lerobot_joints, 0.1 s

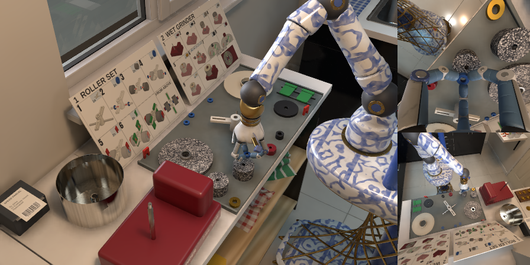R joints 0 34 49 118 -36 45 57, 364 257 951, -1 0 -100, 97 24 -1, 19, tips 0 -19 132, 15 8 133, -15 8 132. Torso joints 587. Base. Camera -33 1182 1961, 39 -63 -67, -84 -54 1
{"j1.pos": -0.1, "j2.pos": 33.9, "j3.pos": 48.8, "j4.pos": 117.9, "j5.pos": -36.1, "j6.pos": 44.6, "j7.pos": 57.4, "grip.pos": 13, "thumb_x.pos": 0.0, "thumb_y.pos": -18.5, "thumb_z.pos": 132.0, "index_x.pos": 14.9, "index_y.pos": 7.7, "index_z.pos": 132.6, "middle_x.pos": -15.2, "middle_y.pos": 8.1, "middle_z.pos": 132.4, "t1.pos": 586.7, "forward.pos": 0.0, "left.pos": 0.0, "turn_left.pos": 0.0}

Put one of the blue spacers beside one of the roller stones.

{"j1.pos": -1.7, "j2.pos": 35.6, "j3.pos": 47.4, "j4.pos": 117.9, "j5.pos": -38.1, "j6.pos": 42.9, "j7.pos": 58.4, "grip.pos": 3, "thumb_x.pos": 0.0, "thumb_y.pos": -16.4, "thumb_z.pos": 130.9, "index_x.pos": 11.5, "index_y.pos": 6.0, "index_z.pos": 130.9, "middle_x.pos": -11.2, "middle_y.pos": 5.5, "middle_z.pos": 130.3, "t1.pos": 586.7, "forward.pos": -0.2, "left.pos": 0.1, "turn_left.pos": 0.0}
